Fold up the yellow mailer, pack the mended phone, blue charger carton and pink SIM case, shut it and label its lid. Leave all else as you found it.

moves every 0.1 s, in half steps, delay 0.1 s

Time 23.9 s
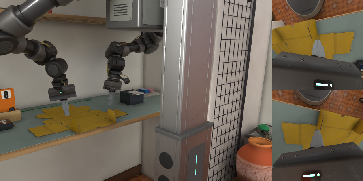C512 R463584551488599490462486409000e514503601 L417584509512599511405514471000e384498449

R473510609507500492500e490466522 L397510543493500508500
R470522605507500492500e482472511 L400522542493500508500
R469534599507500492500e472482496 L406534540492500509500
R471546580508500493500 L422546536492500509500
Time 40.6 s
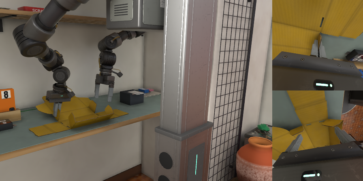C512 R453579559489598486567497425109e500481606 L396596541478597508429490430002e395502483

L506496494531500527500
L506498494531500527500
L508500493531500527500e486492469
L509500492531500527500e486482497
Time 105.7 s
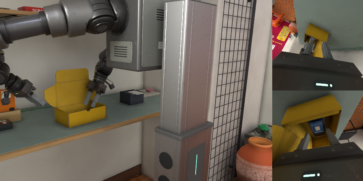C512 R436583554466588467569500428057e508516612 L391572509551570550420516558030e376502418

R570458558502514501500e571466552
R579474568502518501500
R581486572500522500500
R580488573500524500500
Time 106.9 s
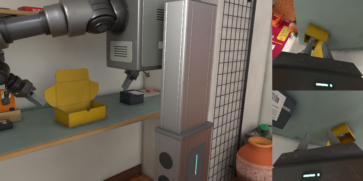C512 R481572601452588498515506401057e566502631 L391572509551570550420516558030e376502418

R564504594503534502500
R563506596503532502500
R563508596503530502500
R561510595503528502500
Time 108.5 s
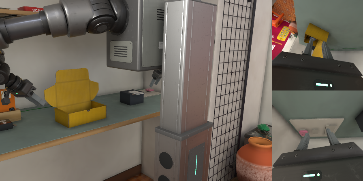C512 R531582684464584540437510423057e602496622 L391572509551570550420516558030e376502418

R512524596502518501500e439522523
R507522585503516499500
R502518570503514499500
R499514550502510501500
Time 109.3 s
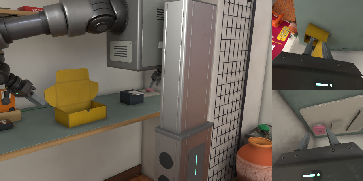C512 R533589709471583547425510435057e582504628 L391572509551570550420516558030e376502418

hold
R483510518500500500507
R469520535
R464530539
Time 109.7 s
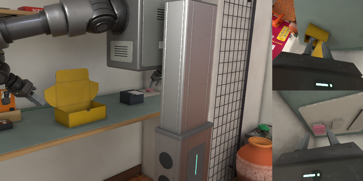C512 R531590712471583547425510435057e580505628 L391572509551570550420516558030e376502418

R471536534
R481532521
R491522511
R497510505
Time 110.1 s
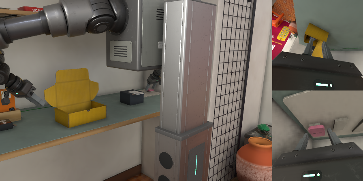C512 R526597718471583547425510435064e559511629 L391572509551570550420516558030e376502418

R499504502
hold
hold
R500500500500500500497
hold
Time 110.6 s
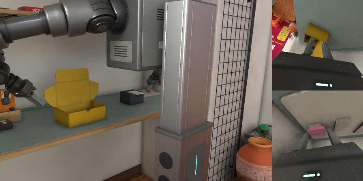C512 R525598718471583547425510435064e554513628 L391572509551570550420516558030e376502418

hold
R500500500500500500497
hold
R500500500500500500497
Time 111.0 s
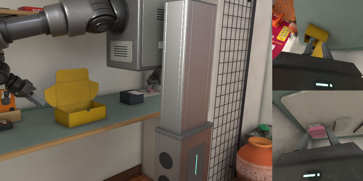C512 R525598718471583547425510435058e553513628 L391572509551570550420516558030e376502418

hold
R501500498500500500497
hold
R500500500500500500497
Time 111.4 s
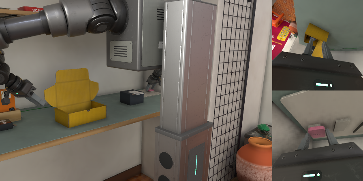C512 R525598718471583547425510435052e554513628 L391572509551570550420516558030e376502418

R500498500
R500498500500500500497
hold
hold
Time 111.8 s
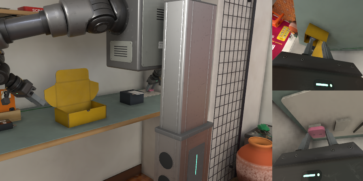C512 R526598718471583547425510435050e554513628 L391572509551570550420516558030e376502418

R500500500500500500497
hold
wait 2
R500496500
R500482500
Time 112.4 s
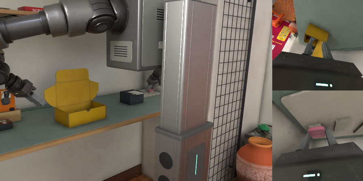C512 R526598718471583547425510435050e554513628 L391572509551570550420516558030e376502418

R502464497
R503446483500494500500
R505436464498488499500
R508438438497480501500
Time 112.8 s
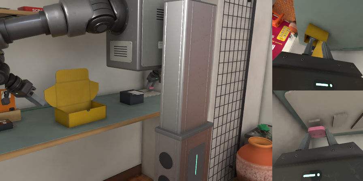C512 R526591717470583547426511434050e565508630 L391572509551570550420516558030e376502418

R507444414497472501500e616450486
R505452399497466501500e606452480
R498460395497466501500
R486468395497468501500
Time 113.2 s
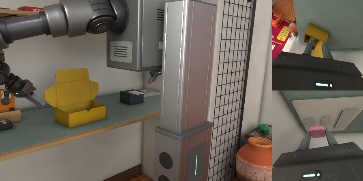C512 R527579700463584540439510421050e589498627 L391572509551570550420516558030e376502418

R474476393496468500500
R461486395496470500500
R453494397495472501500
R446500398496472502500
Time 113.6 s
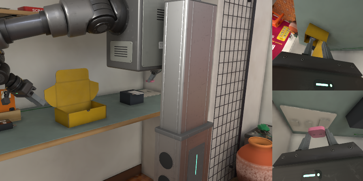C512 R522573678455585529458509410050e600493623 L391572509551570550420516558030e376502418

R446500400497472501500
R446498398497472501500e490498506
R448498401497474501500
R446498400497474501500
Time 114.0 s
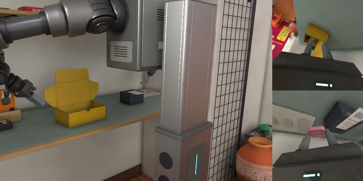C512 R511573656450585518477507403050e601493623 L391572509551570550420516558030e376502418

R447500399496474500500
R447498399496474500500
R448498401497474501500
R446498400498472499500
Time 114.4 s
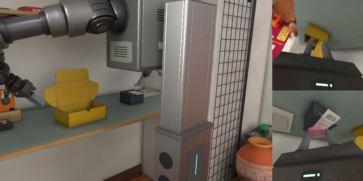C512 R500572635448585507496505400050e595495625 L391572509551570550420516558030e376502418

R445498402498474499500
R443500403497474501500e435514518
R442502407497472501500
R438502407497472501500
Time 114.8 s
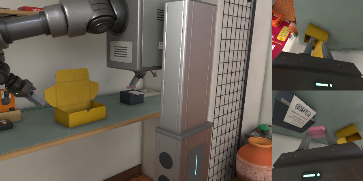C512 R488572614448585495515504401050e584499629 L391572509551570550420516558030e376502418

R438504407497472501500
R436504410497470501500
R433506411498470499500
R432506413498472499500
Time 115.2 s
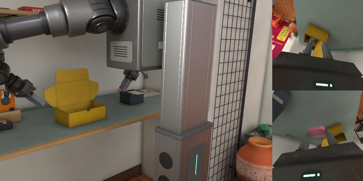C512 R474573594449584483536502407050e565504631 L391572509551570550420516558030e376502418

R429506414497472501500e393516490
R431508415497472501500e394514483
R430508416497472501500e394514476
R428510420498478499500
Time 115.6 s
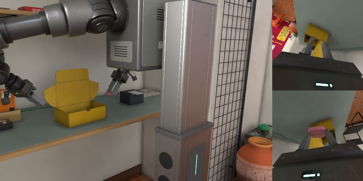C512 R459574575455584471555501417050e542508629 L391572509551570550420516558030e376502418

R425508422500484500500
R423510426499488502500
R422510428499492502500
R422510430500496500500
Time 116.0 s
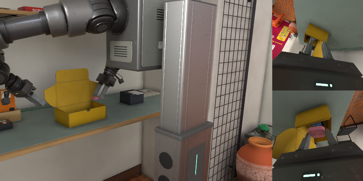C512 R443577558459584464566500425050e520512621 L391572509551570550420516558030e376502418

R426510432500496500500e413504443
R432510441500496500500
R441508450
R457506462499498502500
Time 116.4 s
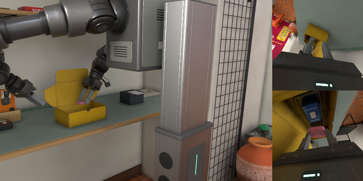C512 R427579544461584463569500427050e502514609 L391572509551570550420516558030e376502418

R469504473
R485502487
hold
hold
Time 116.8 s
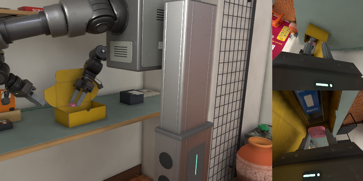C512 R420580538461584462570500428050e495515602 L391572509551570550420516558030e376502418

hold
hold
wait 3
R502522501
R502546501
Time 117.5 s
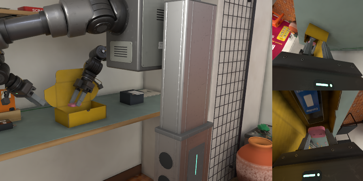C512 R420581538460584462569500428050e495515603 L391572509551570550420516558030e376502418

R500560500
R500560500
R500552500
R500540500e501514489
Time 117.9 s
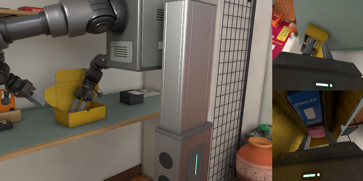C512 R420593538461584462570500428050e497522600 L391572509551570550420516558030e376502418

R500526500e499508493
R502516501
R502510501
hold
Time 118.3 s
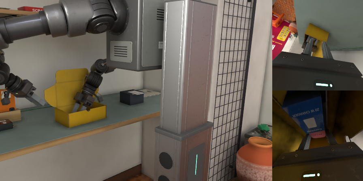C512 R420598538460583462570500428050e497524598 L391572509551570550420516558030e376502418

R502504501501500498500
hold
R502502501501500498511 L499500502500500500470
L496496507502502501500
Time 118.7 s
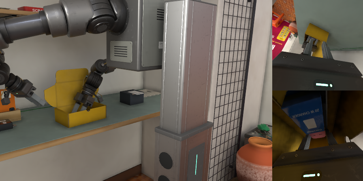C512 R420598538460584462570500428049e497524598 L391572509551570550420516558030e376502418

R503498502 L491494511501504503500
R508480507 L489492515500504504500
R511454513 L490492513501504505500
R516432516 L489492515501504505500
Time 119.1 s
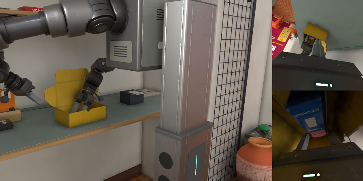C512 R421596539461584462570500428060e498524599 L389571511551571550422514560000e376502420

R523420520 L489492515500506504500
R535420531 L488492516500506504500
R547430543497500501500e543456557 L487492518501506507500
R561450555496500502500e564468562 L487492518501506507500
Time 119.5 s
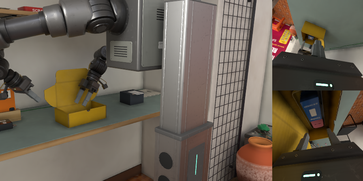C512 R427579544461584463569501428060e501515607 L387569514550572548424511564000e374501425

R570466563496500502500e582480563 L487490518501506505500
R575476566495498504500e592486557 L490490517501506505500
R575476566495498504500 L488490516501506505500
R573478565496500502500 L489494515500504504500
